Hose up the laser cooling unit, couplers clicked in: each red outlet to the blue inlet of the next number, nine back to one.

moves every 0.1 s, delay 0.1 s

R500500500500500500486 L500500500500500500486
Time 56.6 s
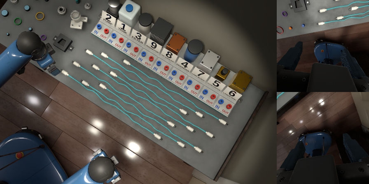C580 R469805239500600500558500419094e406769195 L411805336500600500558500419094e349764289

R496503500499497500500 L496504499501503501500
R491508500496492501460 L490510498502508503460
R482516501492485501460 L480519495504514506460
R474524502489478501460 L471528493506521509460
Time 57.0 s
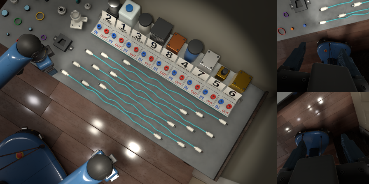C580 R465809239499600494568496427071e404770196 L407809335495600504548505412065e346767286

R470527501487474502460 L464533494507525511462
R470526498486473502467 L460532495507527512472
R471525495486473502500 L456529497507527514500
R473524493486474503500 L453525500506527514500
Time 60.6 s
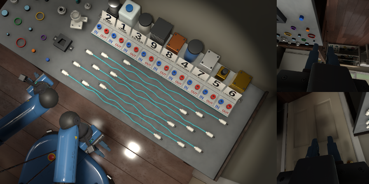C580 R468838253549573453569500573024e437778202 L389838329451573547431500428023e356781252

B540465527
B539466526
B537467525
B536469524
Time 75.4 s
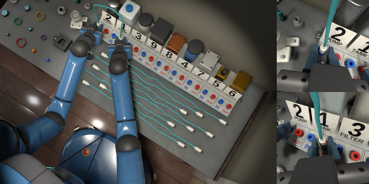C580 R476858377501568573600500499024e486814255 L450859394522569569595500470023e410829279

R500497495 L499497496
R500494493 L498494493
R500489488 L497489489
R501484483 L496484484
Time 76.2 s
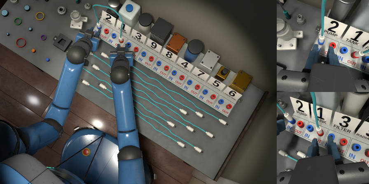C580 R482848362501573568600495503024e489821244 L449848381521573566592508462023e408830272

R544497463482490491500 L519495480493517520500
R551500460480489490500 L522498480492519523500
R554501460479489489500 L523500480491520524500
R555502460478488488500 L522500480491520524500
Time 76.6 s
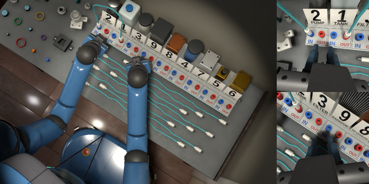C580 R503847345504589546596484522024e496822242 L458847372511585552572529437023e414828278

R554502460478488488500 L522501481491520524500
R555502460478489488500 L522501482491520524500
R556502461478489487500 L522502482491520524500
R556504461478488488500 L522503482491520524500
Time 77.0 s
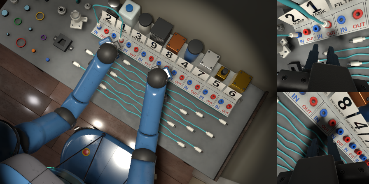C580 R526848328515597518587478544024e502820244 L468848364492592539536539415023e425824285

R557506460477488488500 L522505483491520525500
R556506460478489488500 L521506483491520524500
R556508461478489488500 L521508483491520524500
R556510462478488488500 L521510484491520523500
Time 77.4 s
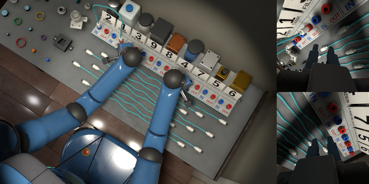C580 R550851311531595490574482565024e508820244 L478851357469589533493532406023e437819287

R556513462479488488500 L521513484491520523500
R554514463480489488500 L521515485492519523500
R550514466480489488500 L520514486493518521500
R545512470482490490500 L517512488493516518500
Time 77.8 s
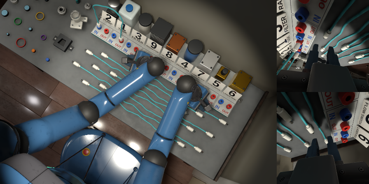C580 R573857295549582470559493580024e511821241 L487857350449579534458512410023e449812287

R533508478487493493500 L512509491495511513500
R520505487492496495500 L507505495497507508500
R509502494 L503502498
R503500498499499499500 L500500499499501501500
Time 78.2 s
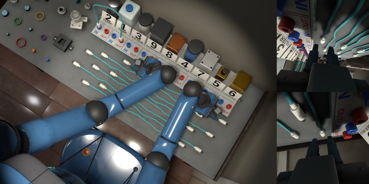C580 R583860289557574464553500585024e513821239 L491859347442573537447500415023e455808287

hold
L500500500
hold
R501501499 L499501501
R507506494 L492506505
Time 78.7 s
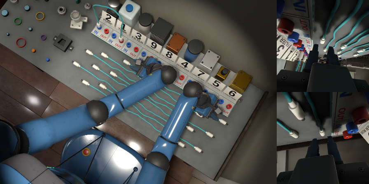C580 R584860289558573464553500585024e513821239 L490860348442573537446500416023e455807287

R513512489500501500500 L484512508500501500500
R516514488 L481514510
R516514489 L483514510
R512512493 L488512508
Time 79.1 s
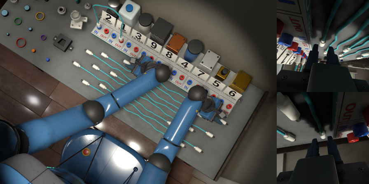C580 R590865284557573463554500584024e515821237 L483865352442573537446500416023e450811288

R506510496 L493510504
R502508498 L497508502
R501507499500500500476 L499507501500500500477
R500504500 L500504500
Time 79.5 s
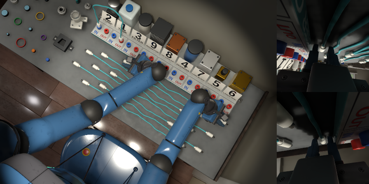C580 R592869283557573464554500584024e516821237 L481869353442573537446500416023e450811288

R500504499500500500500
hold
hold
hold
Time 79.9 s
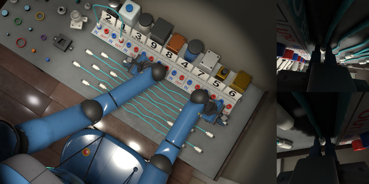C580 R592869283558573463554500584013e516822236 L481870353442573537446500416014e450811288

hold
hold
R500498501504504501500 L501497499500497496500
R500494501509509501500 L502492499501493491500
R499487501515514502500 L502486499501488485500
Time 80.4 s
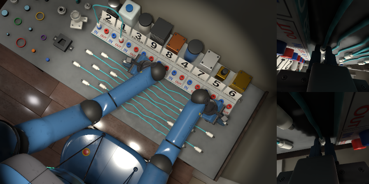C580 R592868283555576465559495581013e516821236 L482868353445576535450504413014e448812288

R497481502520519503500 L503482497501484481500
R495478502522521503500 L505480495502481478500
R495479502522522503500 L507480494502481478500
R495480501522522503500 L511480492501482478500
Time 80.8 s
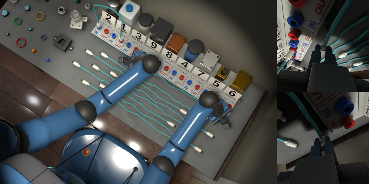C580 R590860284542588476580476554012e518822234 L484860351464590525478518404014e442816288

R495479501523522503500 L513480489501481478500
R494479502523522503500 L515479488501481478500
R494479502522522503500 L515479487501482478500
R494479502522522504500 L517479487502482478500
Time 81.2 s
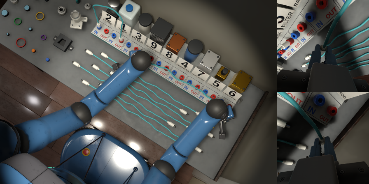C580 R588851285533594496594468515012e519823230 L491851346490597520512521403014e438819286

R494479502523521504500 L518479486502481478500
R495478501523521503500 L518478486501481478500
R495478501523522503500 L518478486501482478500
R495478503523522503500 L520478486502483477500
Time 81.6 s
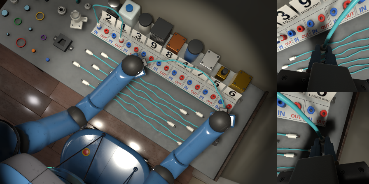C580 R585841285530593519593475473012e518825225 L499841340516596524545514412014e433822282

R495479504523521503500 L524478484502484477500
R495482506522520502500 L533479479501487478500
R496486509521518501500 L542481475501491479500
R498495512516512500500 L549488473502499484500
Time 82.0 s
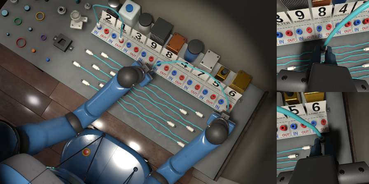C580 R583833288536585539580493441012e513828219 L513832331541585532564498423014e431824276

R499503514510506499500 L553495473502507490500
R500508516506502498500 L555499473502511493500
R500511517504500498500 L555502474503513494500
R501513516504499497500 L551505477504512495500
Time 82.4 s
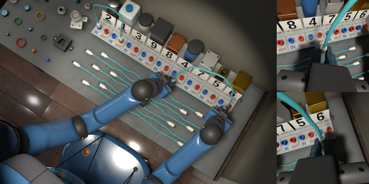C580 R583836295540579546577498436012e510829218 L536831319555578528552493415014e439822274

R503514516505500496500 L545508482504510496500
R506517515506500497500 L536513490505508496500
R508519514506500497500 L527517497505505496500
R510519513505500496500 L520519503505502496500
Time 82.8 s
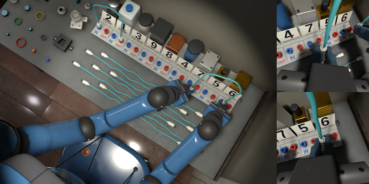C580 R585844302544573552577500436012e508829217 L553837314563573526542496409014e445819273

R510518512505500496500 L516519507505501497500
R507513509504500498500 L510515506504500498500
R504508505502500499500 L505509504503500499500
R502503502501500499500 L502504501
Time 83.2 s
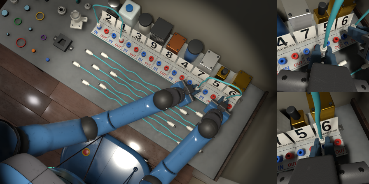C580 R589850306546569556577500436012e508829216 L558843316566569530542500409014e446819272

hold
hold
hold
hold
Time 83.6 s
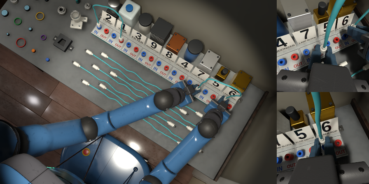C580 R589850306547568556577500436012e508829216 L558843316566569530542500409014e446819272

hold
hold
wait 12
R498506498
R497511496
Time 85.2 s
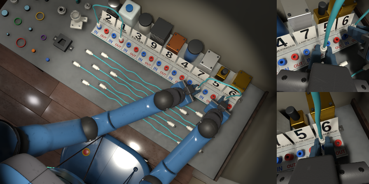C580 R589850306547568556577500436012e508829216 L558843316566569530542500409014e446819272

R498512497
R499510499
R499510499
R499512499499500500500
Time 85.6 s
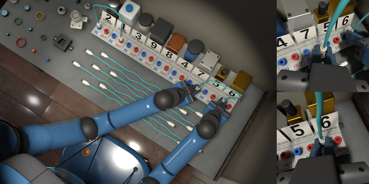C580 R588855305547568556577500436012e506830214 L558843316566569530542500409014e446819272

R499514499498500501500
R499519499
R499523499497500503500 L501501501
R499527498
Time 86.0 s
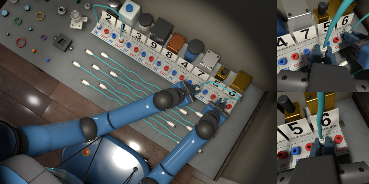C580 R588857305548567557577499436012e506830214 L558843316566569530542500409014e446818272

R499529498495500505500
hold
R499519498495500504500
R500512499497500503500
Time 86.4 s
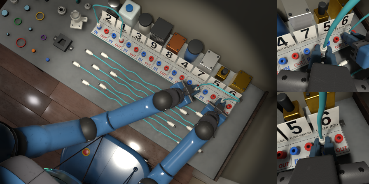C580 R588859305548566557577500436013e506830214 L557843316566569530542500409014e446819272

R500504500498500502500
R500497500
R500496501499500501500
hold
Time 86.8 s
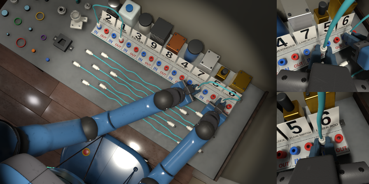C580 R588859305546568556577500436014e506830214 L558843317566569530542500409014e446819273

hold
hold
hold
R500497500501500499510
R500498500
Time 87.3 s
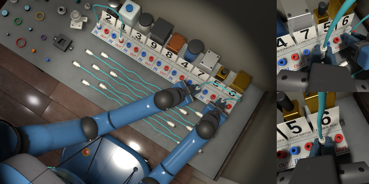C580 R588859305546569556577500436014e506830214 L558843316566569530542500409014e446819272

R500499500
R500501499500500500500
R499501499
R499500499
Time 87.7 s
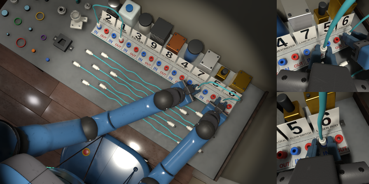C580 R588858305547568557577500436024e506830214 L558843316566569530542500409014e446819273

R497497497
R496494495 L501500499
R493489491 L502500499
R490484487 L504500499
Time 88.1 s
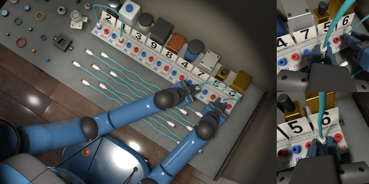C580 R587856303547568557577500436024e504830212 L559843316566569530542500409014e446818273

R491479480 L508500496
R495478472500501500500 L514500493500499500500
R506481465500502500500 L523498488
R517486461500503500500 L530498485500498500500
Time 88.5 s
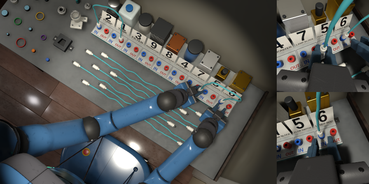C580 R584848293547568556577500436024e500831207 L563843314565569531542500409014e451815272

R519491466500503500500 L531502487
R516495475500503500500 L528508492500499500500
R509497487 L521513499
R503498496 L514515504
